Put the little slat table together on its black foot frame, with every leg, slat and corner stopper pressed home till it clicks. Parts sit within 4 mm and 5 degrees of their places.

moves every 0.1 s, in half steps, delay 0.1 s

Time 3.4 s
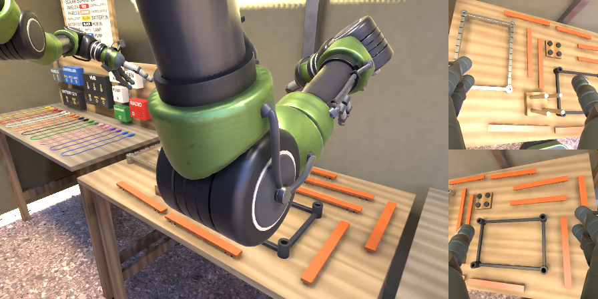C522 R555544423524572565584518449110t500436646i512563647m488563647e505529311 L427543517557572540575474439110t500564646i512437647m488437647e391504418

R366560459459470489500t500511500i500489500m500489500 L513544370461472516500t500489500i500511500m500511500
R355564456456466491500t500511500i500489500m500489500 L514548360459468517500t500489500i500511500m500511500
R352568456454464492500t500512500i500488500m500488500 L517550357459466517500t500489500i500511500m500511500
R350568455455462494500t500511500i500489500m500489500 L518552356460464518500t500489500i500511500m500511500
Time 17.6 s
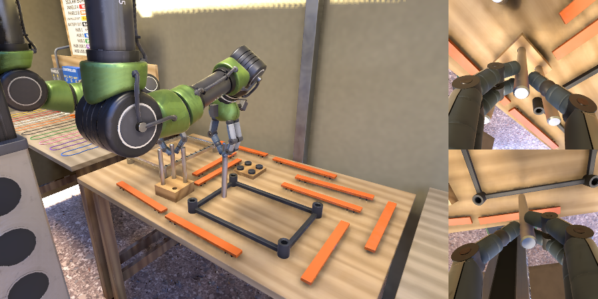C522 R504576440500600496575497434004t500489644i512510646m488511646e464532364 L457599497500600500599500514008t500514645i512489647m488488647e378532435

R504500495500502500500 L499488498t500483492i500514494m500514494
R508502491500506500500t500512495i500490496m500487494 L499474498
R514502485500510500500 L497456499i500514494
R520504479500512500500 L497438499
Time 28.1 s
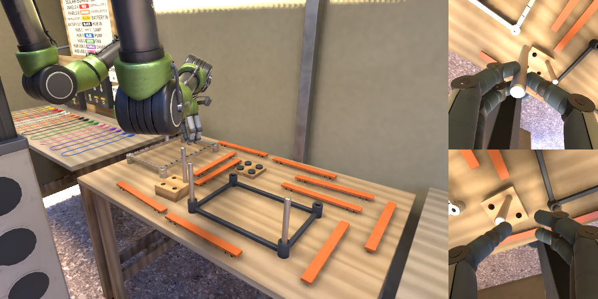C522 R471584486501600499559499420026t500478645i512521646m488521646e471531387 L449558516496600499599504486003t500510644i512488646m488491645e390531451

L500490516t500487494i500514494
Lm500510495
Lt500488494
Lm500510496
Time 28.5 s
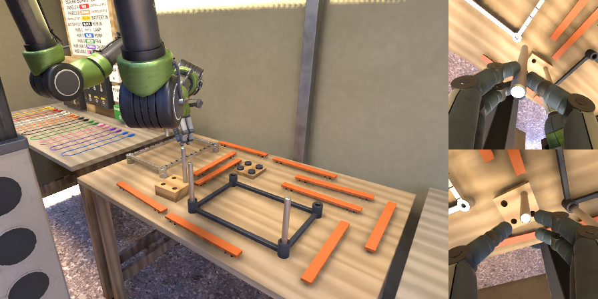C522 R467586490500600500561500420026t500478645i512521646m488521646e471530389 L449557520496600499599504489003t500510644i512488646m488491645e391530453

hold
hold
hold
R502510499 L501498497
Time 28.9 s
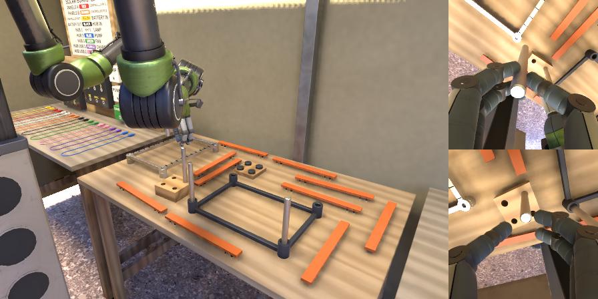C522 R467586490500600500561500420026t500478645i512521646m488521646e471530389 L449557520496600499599504489003t500510644i512488646m488491646e391530453

R503524501500498500500
R503538501
R502546499
R501548497
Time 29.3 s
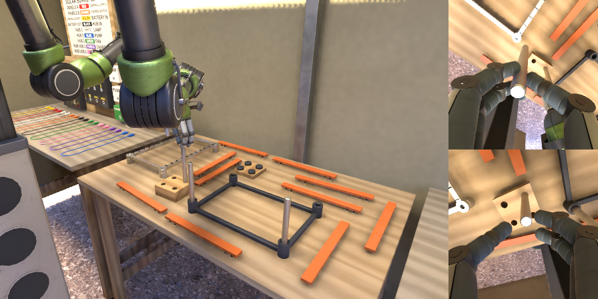C522 R467590490500600500561500421026t500478645i512521646m488521646e471530390 L449557520496600499599504489003t500510644i512488646m488491646e391530453

R501544497
R501534497
R499524498
R499514498
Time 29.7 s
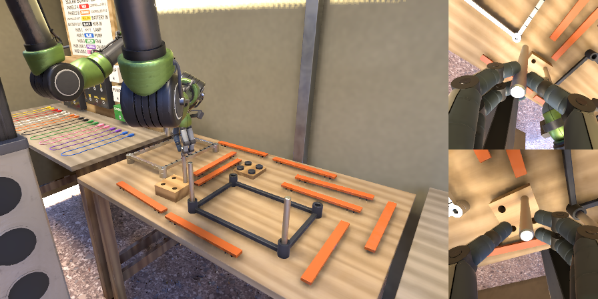C522 R467597490500600500561500421026t500478645i512521646m488521646e471530391 L449557520496600499599504489003t500510644i512488646m488491646e391530453

hold
hold
hold
hold
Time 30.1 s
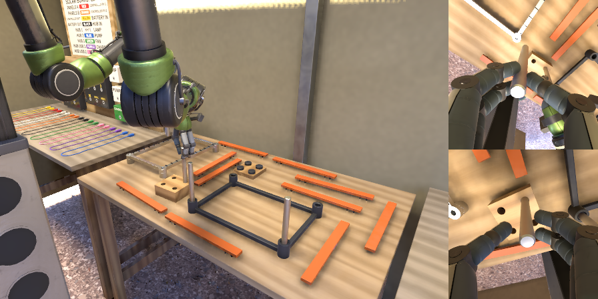C522 R467599490500600500561500421026t500478645i512521646m488521646e471530391 L449557520496600499599504489003t500510644i512488646m488491646e391530453

R501498497t500504500i500496500m500496500
R501498497501502502500
Rt500504500i500496500m500496500
Rt500504500i500496500m500496500
Rt500504500i500496500m500496500
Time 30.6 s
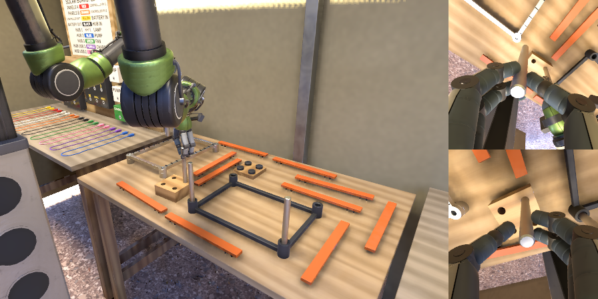C522 R467598490500600500561500421017t500483645i512517646m488517646e471530390 L449557520496600499599504489003t500510644i512488646m488491646e391530453

Rt500504500i500496500m500496500
Rt500504500i500496500m500496500
Rt500504500i500496500m500496500
Rt500508497i500494498m500494498
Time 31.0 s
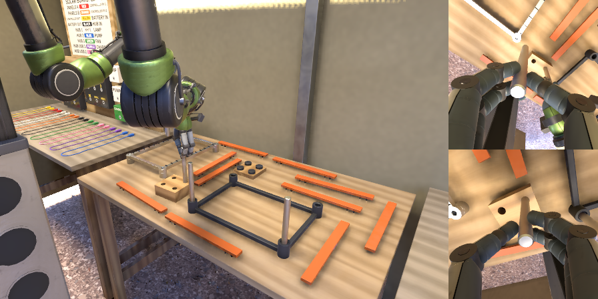C522 R467598490499600500561501420009t500487645i512512647m488513647e471530390 L449557520496600499599504489003t500510644i512488646m488491646e391530453

Rt500514493i500489495m500489495 L501498497
R501486497t500514493m500489495 L507502496
R501472497i500490496 L517506493500498500500
R499452498t500511495i500491497 L528512489502496499500t500488495i500515493m500511495
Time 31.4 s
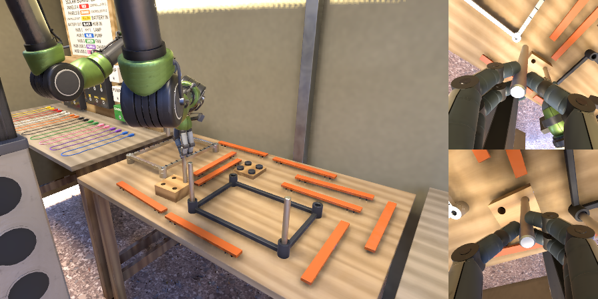C522 R467597490499600500561501420004t500490644i512510645m488512646e471530390 L450557519496600499599504489003t500510644i512488646m488491646e392530453

R499434498m500489496 L538516485
R499412498 L546520483502494499500
R506398494498504501500i500492497m500490496 L556524481500494500500
R541398483498512501500 L569530479500492500500
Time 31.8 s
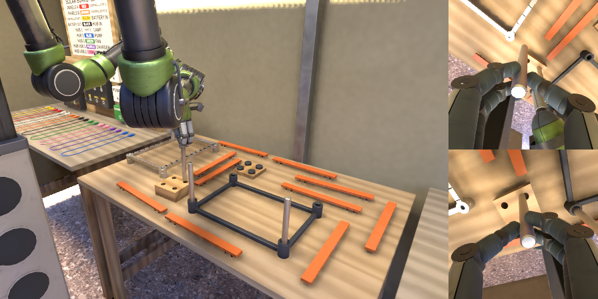C522 R467585490499600500560501420004t500490644i512510646m488512646e471530389 L457560517496600500600504492003t500511644i512489646m488492645e393530453

R583412468497522499500 L580536475500490500500
R625442453497534499500t500512495i500491496m500488495 L590540471502490499500
R654470444497542499500t500514493i500489495m500486494 L591542470502490499500
R668494438497546499500t500515493 L590540471502490499500
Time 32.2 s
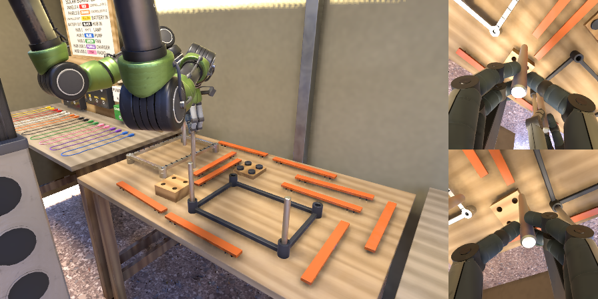C522 R483574485499600499548500412004t500490644i512510646m488512646e473531386 L470567514495600499600505497003t500511644i512489646m488492645e397530454

R674508437497548499500 L585538472502490499500
R674516437497548499500 L580536475502490499500
R675520436497548499500 L578534476502492499500
R675524436496548498500 L577534477501492497500
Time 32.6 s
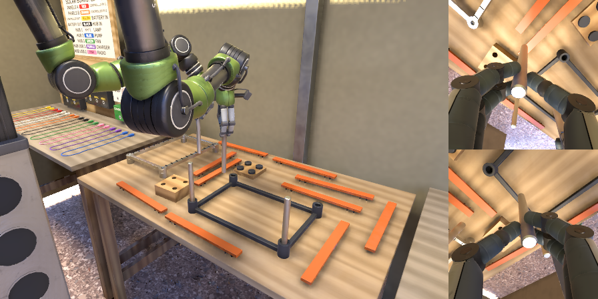C522 R510576475498600499524499403003t500490644i512510645m488512646e476531383 L483573510495600500600505502003t500511644i512489646m488492645e402528455

R674526437496548498500 L576534475501492497500
R674526437496548498500 L574534476501492497500
R674526437496548498500 L574532476502492499500
R674528437496548498500 L572532477502492499500
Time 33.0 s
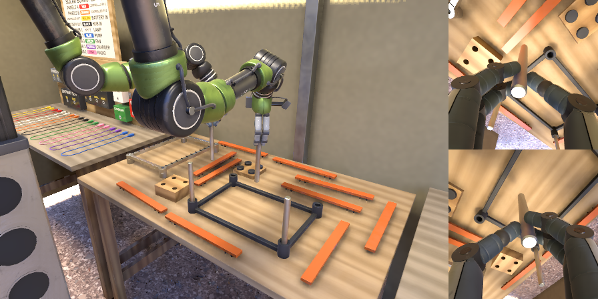C522 R537580465497600497498497400003t500490644i512510645m488512646e481530384 L495578507496600500600504507003t500511644i512489646m488492645e408527457

R675528439498548497500 L572532477500492500500
R667526441498546497500 L568532477500492500500
R655524445498542497500 L564528479502492499500
R628518454498536497500t500513494m500485493 L552522482502494499500
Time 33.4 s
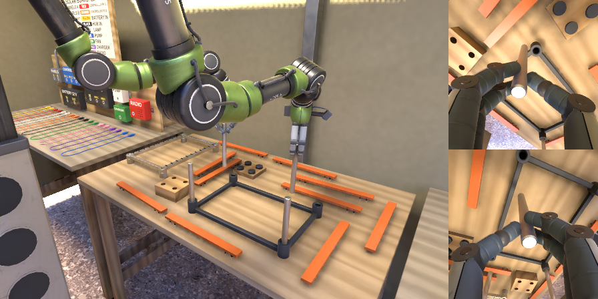C522 R564584456497600497473496404003t500490644i512510645m488512646e492528388 L506584503495600500599505511003t500511644i512489646m488492645e416523458

R595514464498528497500 L539516487501494497500
R556508477 L523508492
R526502490 L509504495
hold
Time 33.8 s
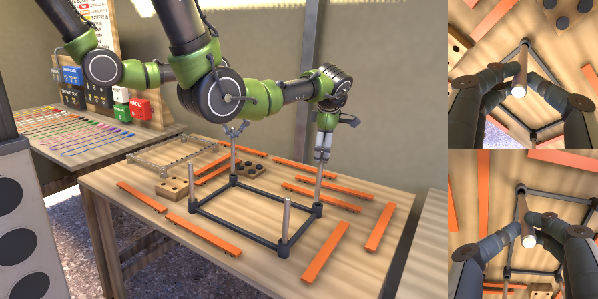C522 R576587452497600496462496408003t500490644i512509645m488511646e498526390 L512586502496600500599504513003t500511644i512489646m488492645e420522459

hold
hold
hold
hold
hold
